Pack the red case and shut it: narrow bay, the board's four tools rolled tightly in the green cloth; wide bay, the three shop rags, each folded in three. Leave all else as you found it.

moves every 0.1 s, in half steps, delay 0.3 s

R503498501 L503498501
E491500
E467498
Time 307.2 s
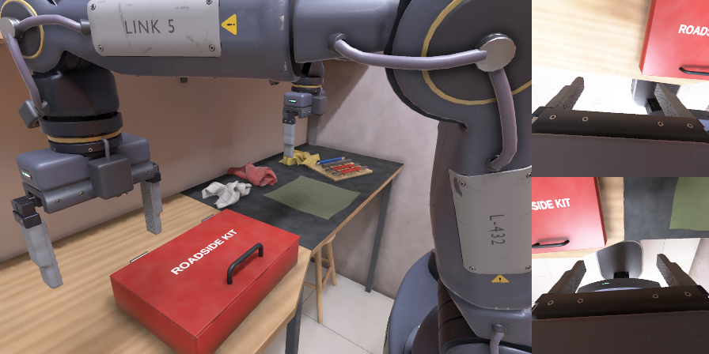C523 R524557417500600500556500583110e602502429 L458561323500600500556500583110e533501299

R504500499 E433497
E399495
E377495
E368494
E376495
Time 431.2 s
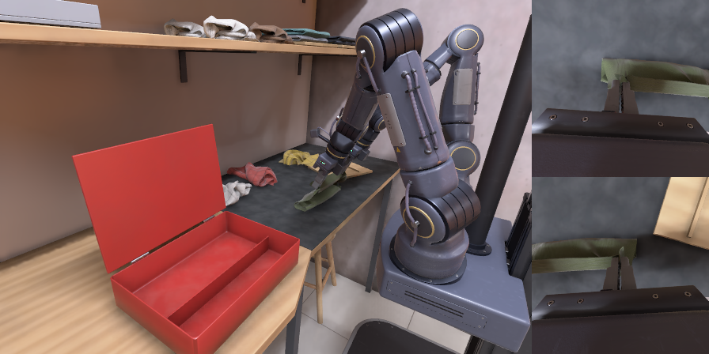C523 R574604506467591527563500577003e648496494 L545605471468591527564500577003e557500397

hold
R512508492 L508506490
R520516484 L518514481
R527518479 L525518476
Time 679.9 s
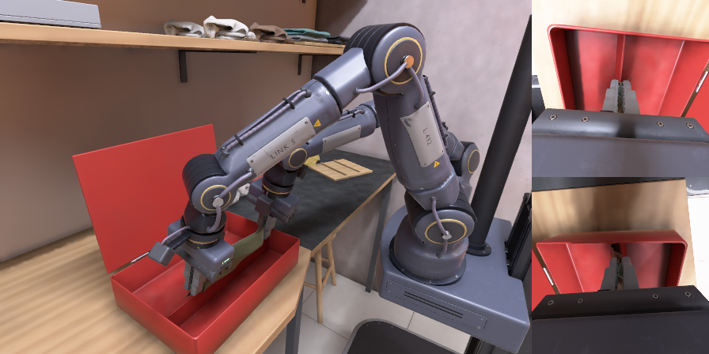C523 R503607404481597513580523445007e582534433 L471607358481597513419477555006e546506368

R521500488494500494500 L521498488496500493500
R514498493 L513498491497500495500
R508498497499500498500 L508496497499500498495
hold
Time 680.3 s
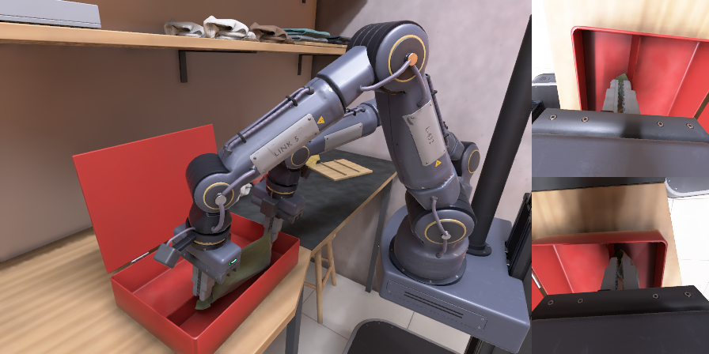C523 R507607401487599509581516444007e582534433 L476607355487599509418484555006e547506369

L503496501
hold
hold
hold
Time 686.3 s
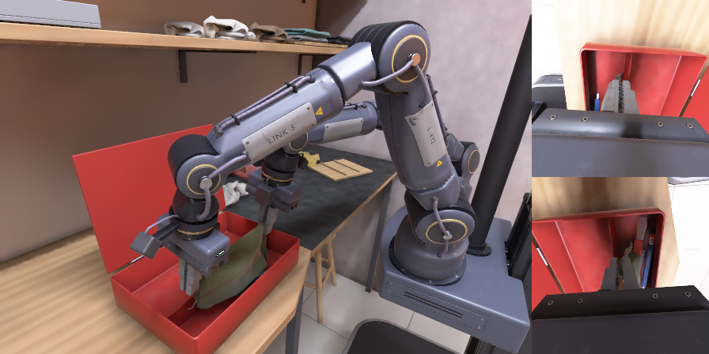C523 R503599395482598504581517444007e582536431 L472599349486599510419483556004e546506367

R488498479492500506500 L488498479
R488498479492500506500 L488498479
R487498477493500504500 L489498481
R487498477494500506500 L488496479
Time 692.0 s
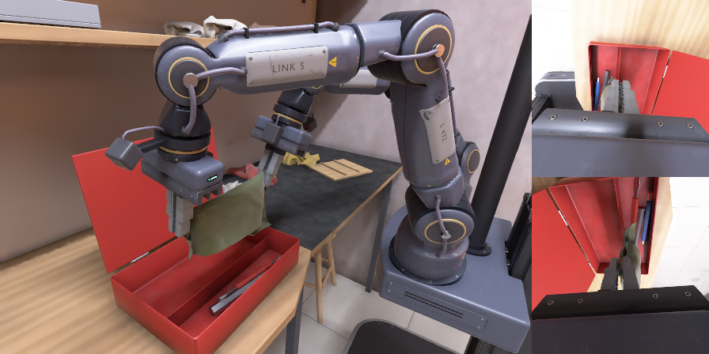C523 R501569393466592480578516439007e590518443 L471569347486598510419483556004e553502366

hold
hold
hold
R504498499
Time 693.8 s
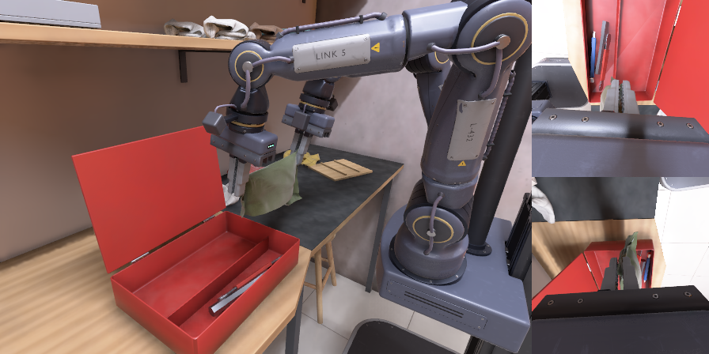C523 R523567427477597497579517441007e608501460 L491567381486599510419483557004e575496360

R556504587509502492500 L550504589
R556506590507502493500 L551506591501502497500
R553508590506502494500 L551508591499504498500
R555508589501502494500 L552508592499504498500
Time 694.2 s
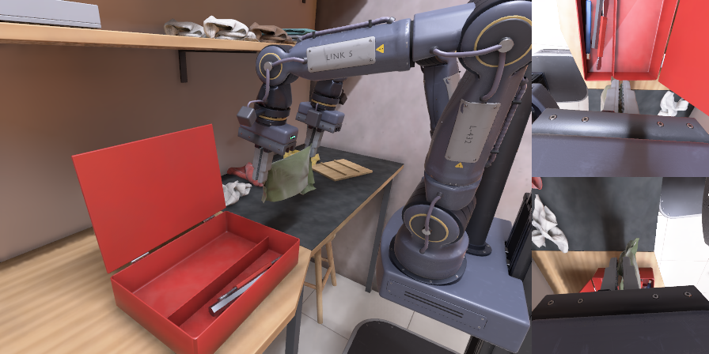C523 R534569445483598506579517441007e617497469 L501568399486599510420483558004e577497357

R554508587499504496500 L551508594499504498500
R552508588498504497500 L548508593499502496500
R551510586498504497500 L547508591499502496500
R553510590 L548510593498504497500
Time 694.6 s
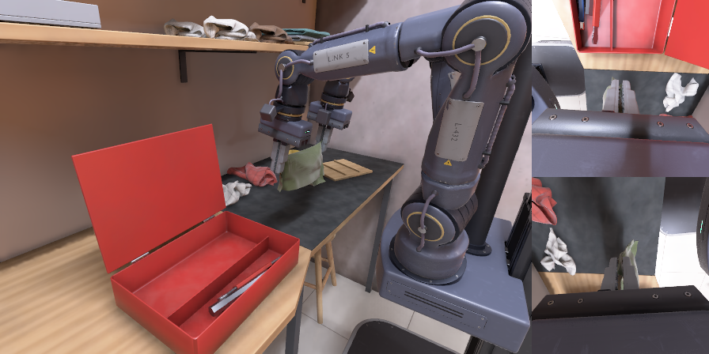C523 R545570464487599509579516441007e627495477 L511570418487599509421484560004e574497360

R554510587498502497500 L548510593498504497500
R552508588498504497500 L547510591498504497500
R550508585498504497500 L547508589
R552510585499504496500 L549508590499504498500
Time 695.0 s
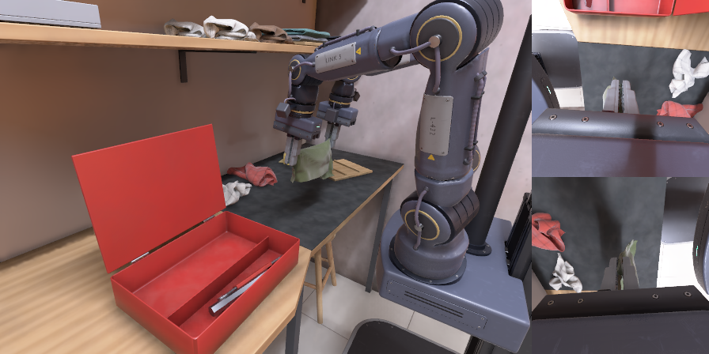C523 R554572480490599508578513439007e637494484 L520572435490599508422487561004e568496369

R554510587 L549510590499504496500e489504577
R546508580499502498500 L544510584e493506575
R530504552499502498500 L530506555501502497500
R511500517
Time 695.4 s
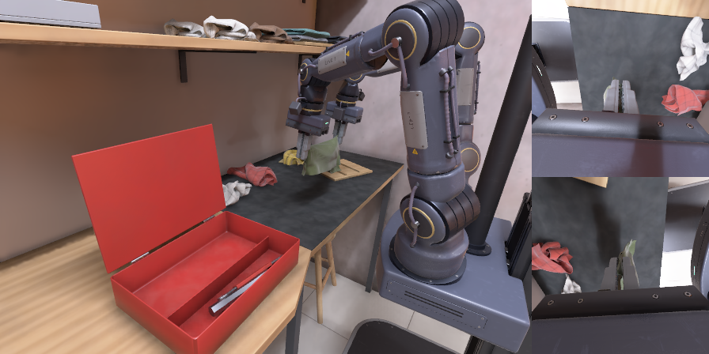C523 R566575501492600506577510437007e645494489 L531574457491599506423490563004e563496383

L501498497
L499498496500500500500
hold
hold
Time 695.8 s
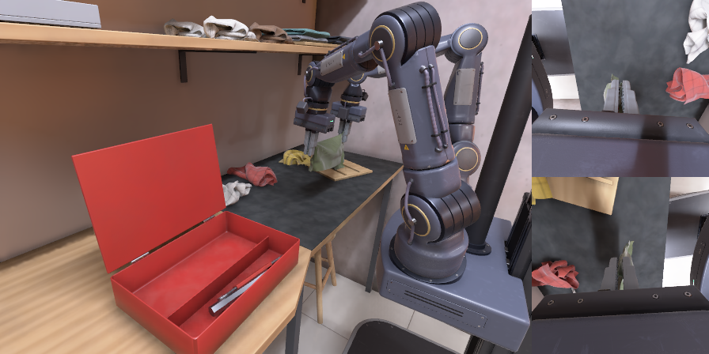C523 R572576512493600505576509436007e649495491 L537576469494600506424491564004e562497393

hold
hold
hold
L499500496
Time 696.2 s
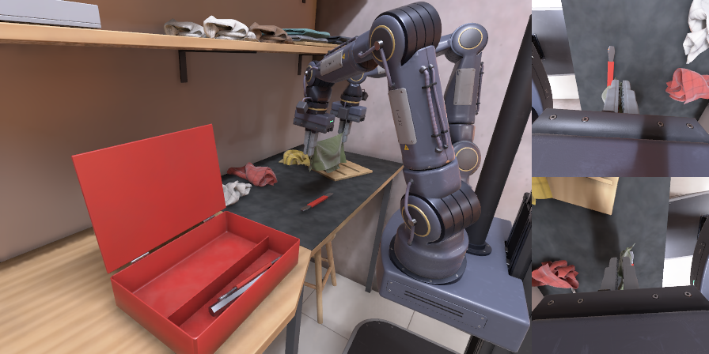C523 R572576512494600506576509436007e649495491 L536576469494600506424491564004e562497393

hold
hold
hold
hold
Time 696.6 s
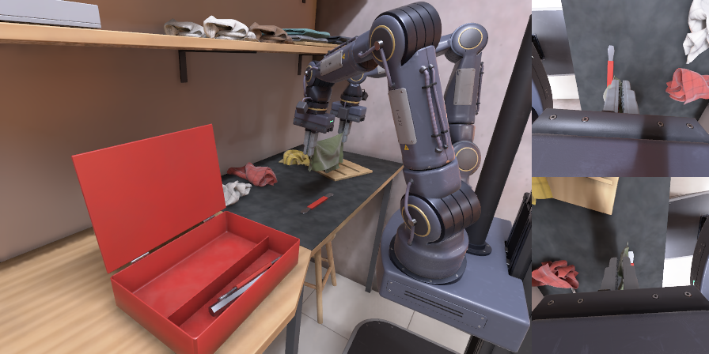C523 R572576512494600506576509436007e649495491 L536576469494600506424491564004e562497393

hold
hold
hold
hold
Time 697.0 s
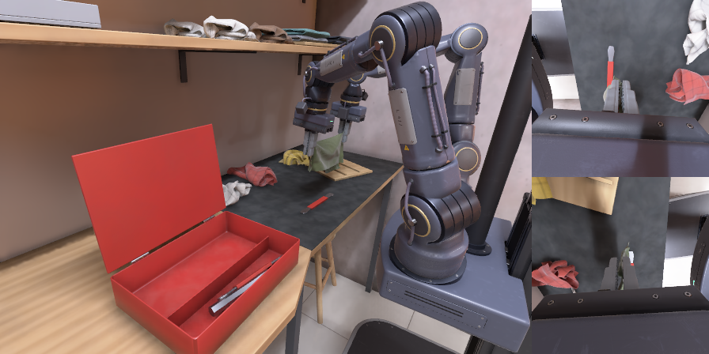C523 R572576512494600506576509436007e649495491 L536576469494600506424491564004e562497393

hold
hold
hold
hold
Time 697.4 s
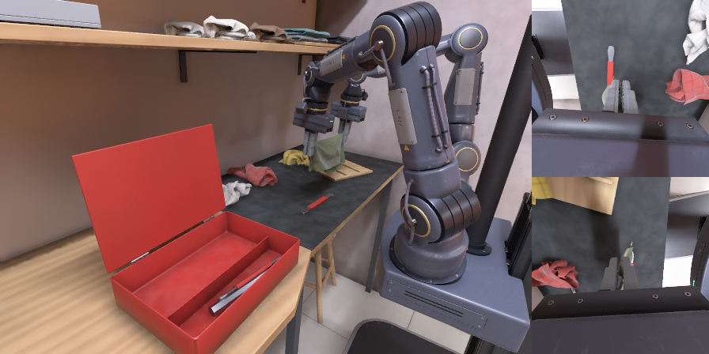C523 R572576512494600506576509436007e649495491 L536576469494600506424491564004e562497393

hold
hold
R481510515503500505500 L481510515504500507500
R460520534509500511500 L461520531509500511500
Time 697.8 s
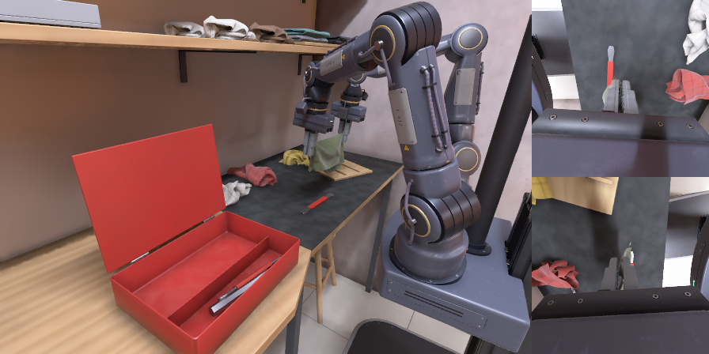C523 R572576512494600506576509436007e649495491 L536576469494600506424491564004e562497393

R451526542511500512500 L450526541511500512500
R450524541512500514500 L449524542512500514500
R452524540512500514500 L451522542512500514500
R454524538512500514500 L455524537511500512500
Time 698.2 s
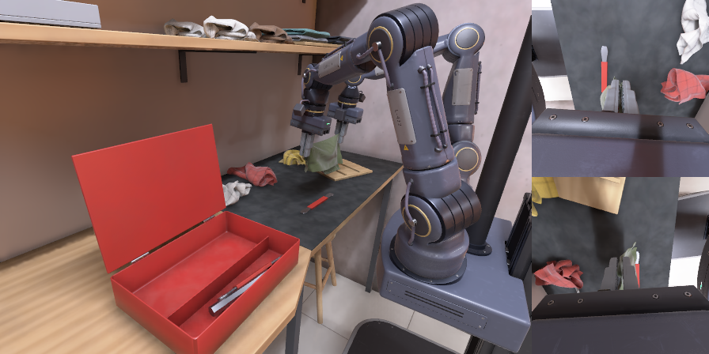C523 R568579515490599509576513436007e646495491 L532578472490599509424487564004e561498395

R462526533509500511500 L461528531509500511500
R471530525 L471530525
R486534512 L486534512501502502500
R498540501496500498500 L497540502498502497500
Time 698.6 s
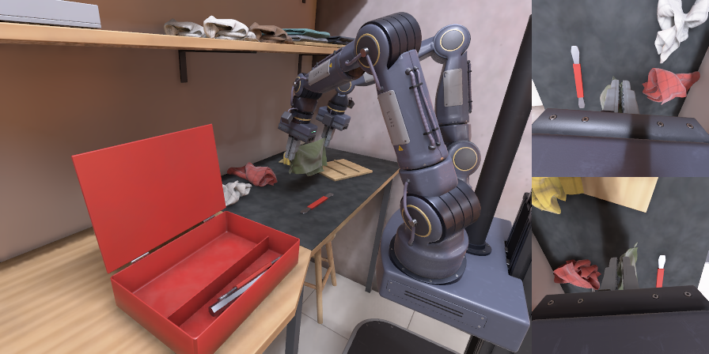C523 R558584524481597516574525437007e637496492 L522584481481597516426476562004e558500402

R507540493494500494500 L506540494496500493500
R509540492492500491500 L511540491493500493500
R514534488493500490500 L514534488492500491500
R517528486493500490500 L517528486491500489500
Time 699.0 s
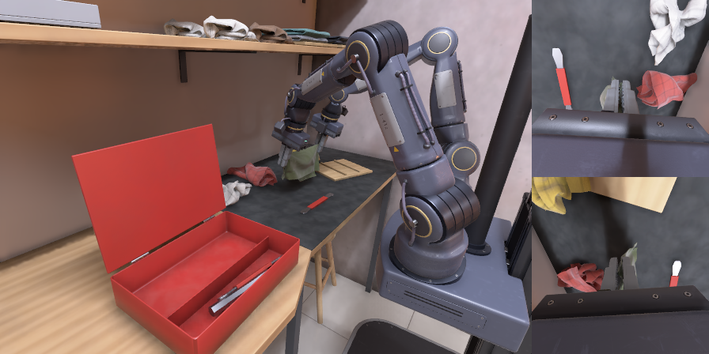C523 R554592527480596517574526438007e630497493 L517591484480596517427474563004e555503407

R521520481491500489500 L522522483492500488500
R524516479489500488500 L524518479491500489500
R526514478489500488500 L526514478489500488500
R525514476491500489500 L526514478489500488500
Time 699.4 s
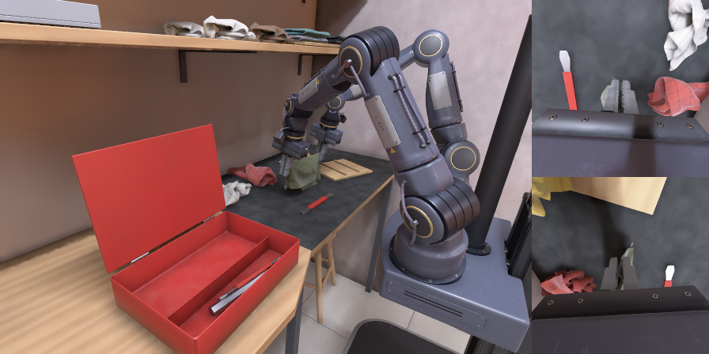C523 R556599525487598512575518436007e626499495 L520599482486598512425482563004e553505410

R524514479491500489500 L524514479489500488500
R524512479491500489500 L524512479489500488500
R515508487493500493500 L515506487
L507502493
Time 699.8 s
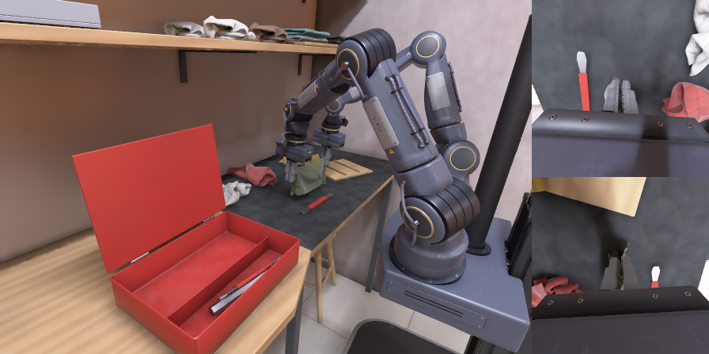C523 R561603521495600505576507435007e625500496 L525603478494600505424493564004e552506411

hold
hold
hold
hold
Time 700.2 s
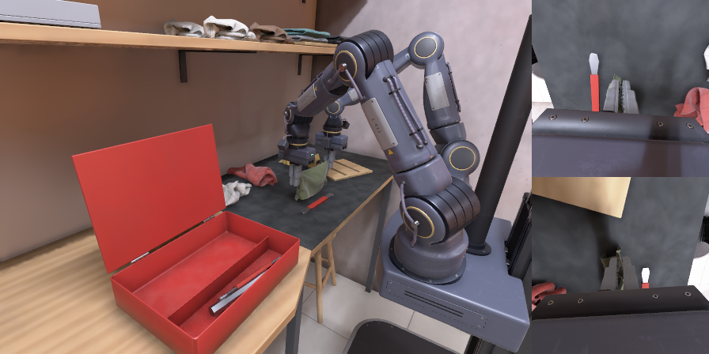C523 R564605519500600500576500435007e624500496 L528605475500600500424500564004e551507411

hold
R495494503 L495494503
R489492509 L488492508
R486496512 L485496513
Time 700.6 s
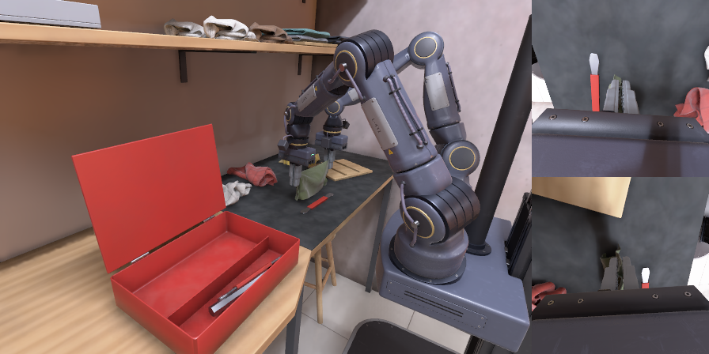C523 R564605519500600500576500435007e624500496 L528605475500600500424500564004e551507411

R485502513 L485504513
R485510513 L485510513
R483516514 L483514514
R483518514 L483518514
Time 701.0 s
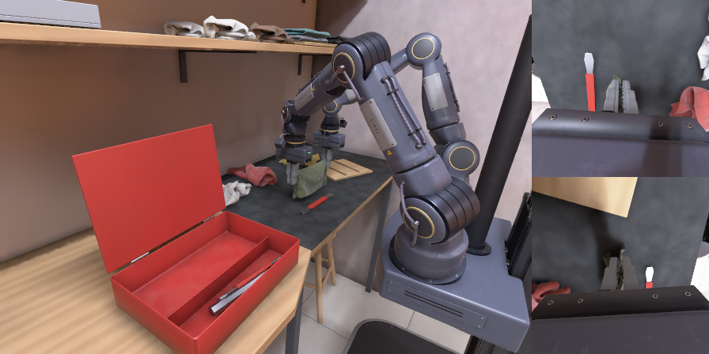C523 R562604521500600500576500435007e623501497 L525604477500600500423500564004e550508412

R483518514 L483518514
R485518513 L485520513e480522516
R485520513 L485520513
R483520511 L486522512
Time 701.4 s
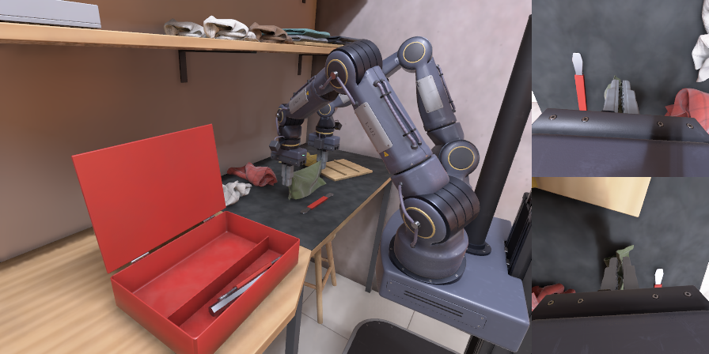C523 R558608524500600500576500435007e618503499 L522607481500600500424500564004e548511416

R485522510 L486522512
R488522511 L486522512
R488524511 L486522512
R488522511 L488520511
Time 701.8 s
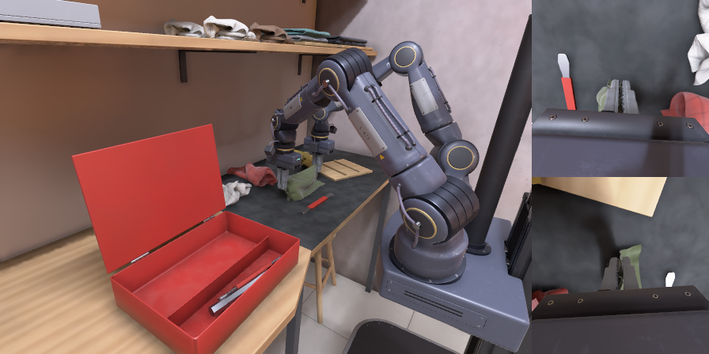C523 R554612527500600500576500435007e613506500 L518612484500600500423500564004e545515419

R489518509 L488520508
R491516508 L490518507
R492516506 L492516506
R495510503 L495508503
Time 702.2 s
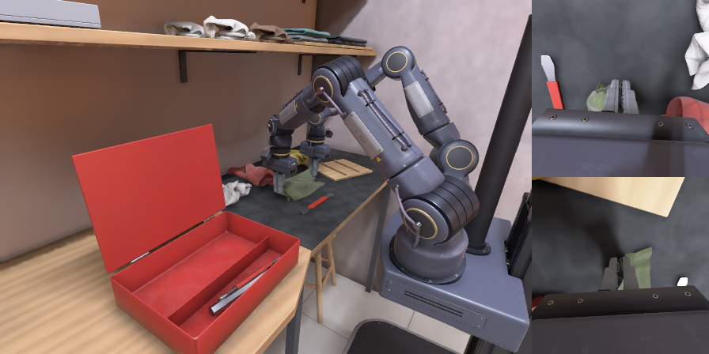C523 R552617529500600500576500435007e608510502 L515617486500600500424500564004e543519423

R498502501
hold
hold
hold
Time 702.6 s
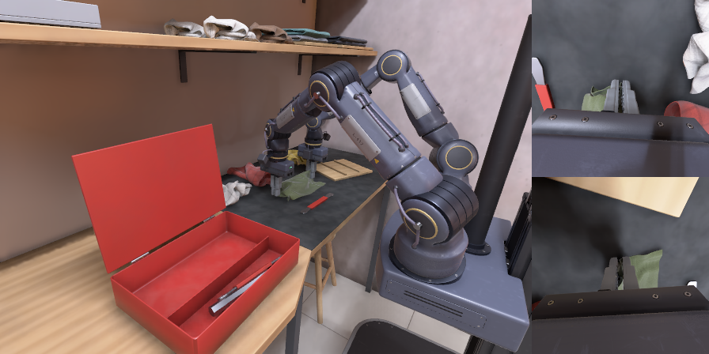C523 R550620531500600500576500435007e605512504 L513620487500600500423500564004e542521425

R502500499500500500510 L502500499499500498513
hold
hold
hold
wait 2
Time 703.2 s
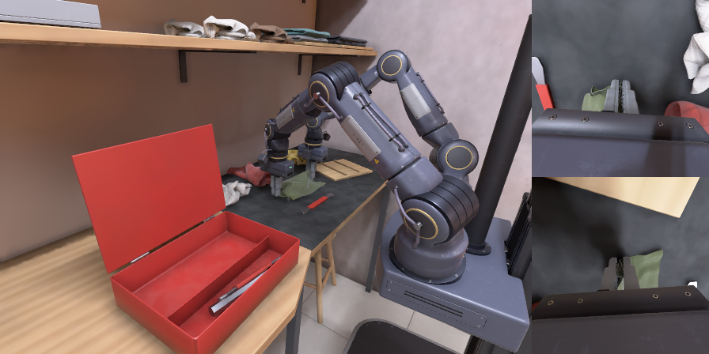C523 R550620531500600500576500435016e605512504 L514620487500600500423500564004e541522425

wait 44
R502498499500500500517 L502498499501500502516
hold
hold
R501498497
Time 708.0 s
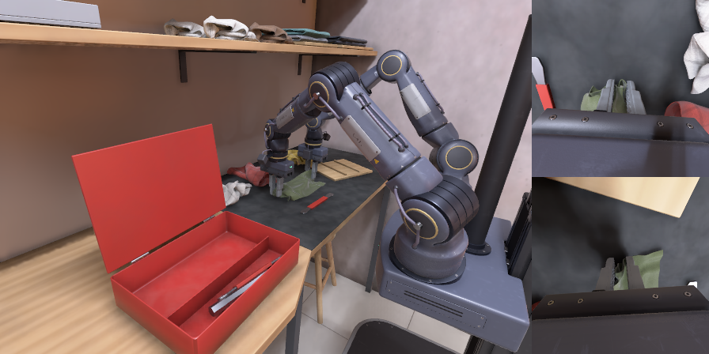C523 R550620531500600500576500435017e605512504 L514620487500600500423500564017e541522425

hold
hold
hold
hold
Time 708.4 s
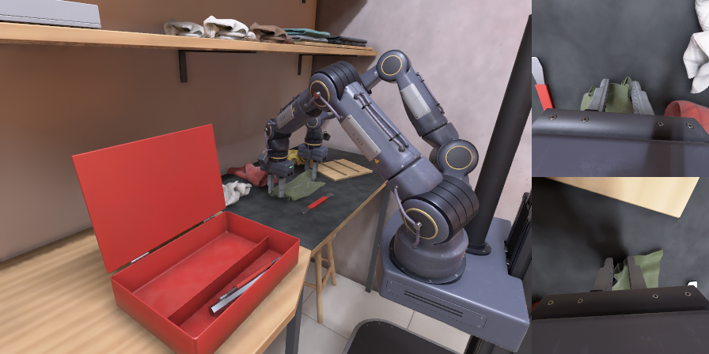C523 R550620531500600500576500435028e605512504 L514620488500600500424500564033e542522425

R504494502 L498494494
R510484508 L491486487
R513478513 L487480480
R513476513 L485476478
R511468512 L488468482
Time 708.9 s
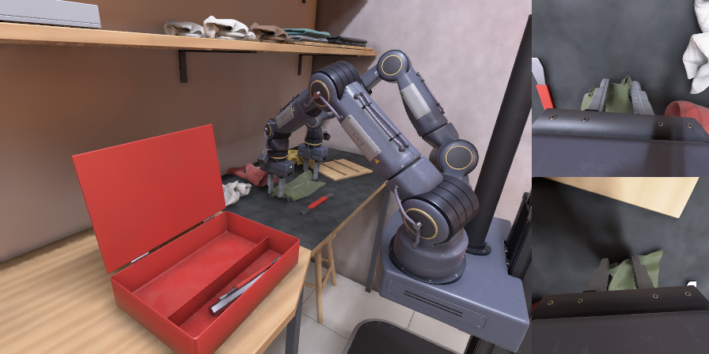C523 R550619531500600500576500435034e605512504 L513619487500600500424500564033e542521425

R510456508 L491454487
R508446504 L496444491
R508440504 L503444493
R513442501502494499500 L518456495500500500503
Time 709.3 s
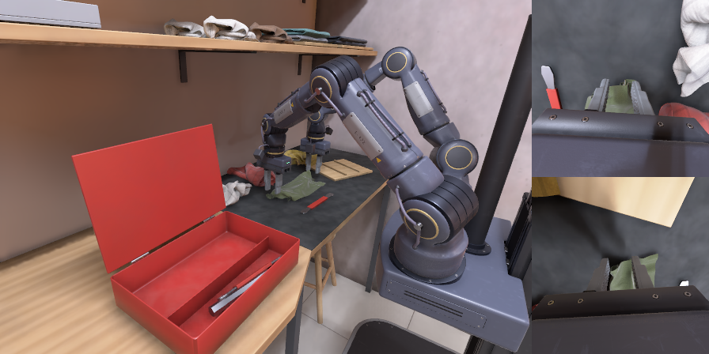C523 R553614534500600500576500435034e609510504 L510613483500600500423500564033e541519421

R522450497502486499500 L538474496
R534460494500480500500 L559492494
R546468493500474500500 L570504494
R555474492500468500500 L579512492
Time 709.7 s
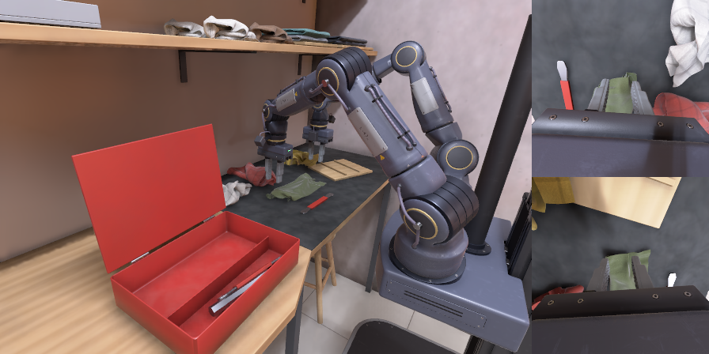C523 R555602535500600500578500438034e615506502 L512603482499600500423499564034e544514417

R557476491500466500500 L579514492
R557476491499464498503 L579514492499500498504e519486497
R554476490499466498500 L578512494
R543482493500474500500 L579512492
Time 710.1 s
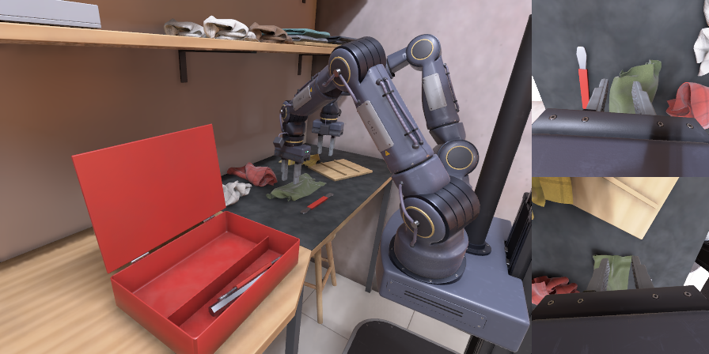C523 R565596534500600500589500455034e625502501 L527605481499600500424499564036e550509416

R524490496500486500500 L581512491
L563510494
L529506497
hold
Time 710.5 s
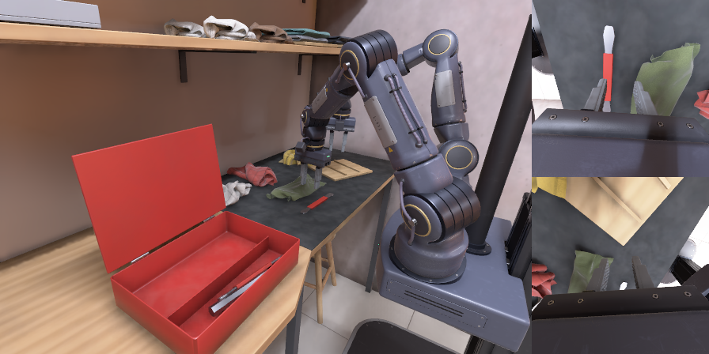C523 R575592532500600500597500475037e636498499 L544608480500600500423500564040e555506415

L501498497
hold
hold
hold
hold
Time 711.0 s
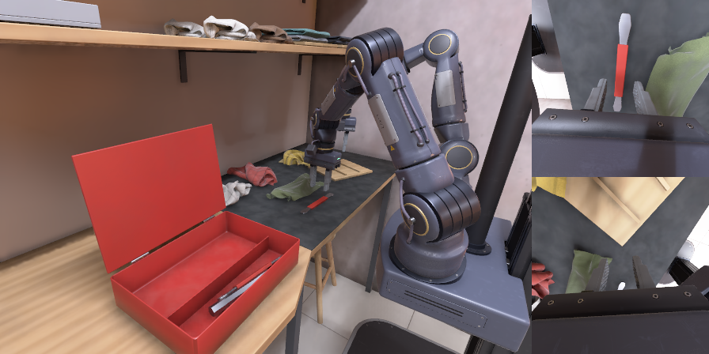C523 R575592532500600500597500476037e637498499 L550609479500600500423500564040e558505416

R501498497
R499498496
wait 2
R501498497
hold
L501502497
L501518497
L501536497500498500496
L501544497
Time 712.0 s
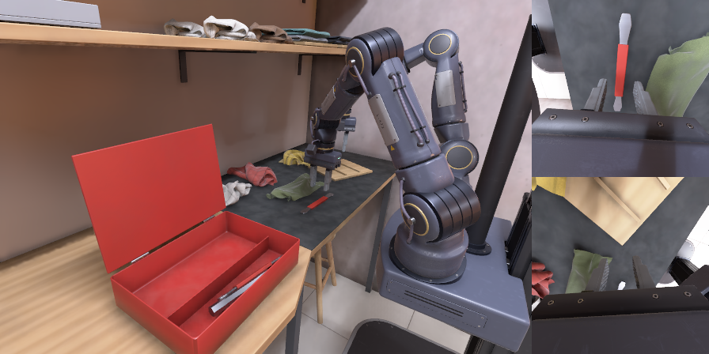C523 R574591532500600500597500475037e637498499 L550609479500600500423500564040e558505416

L501542497
L501534497
L501528497
L501522497
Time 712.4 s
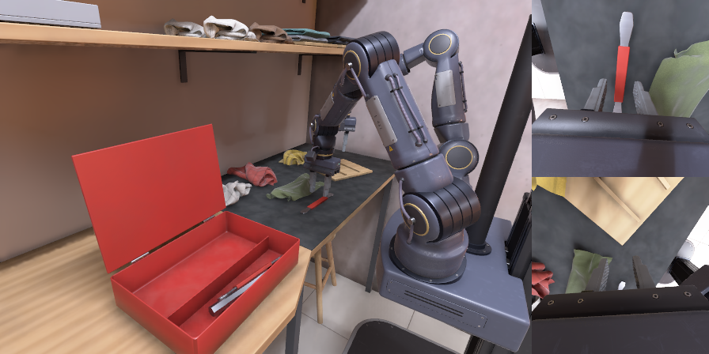C523 R574591532500600500597500475037e637498499 L550615479500600499423501564037e557507419

L501520497
L502512499
hold
hold
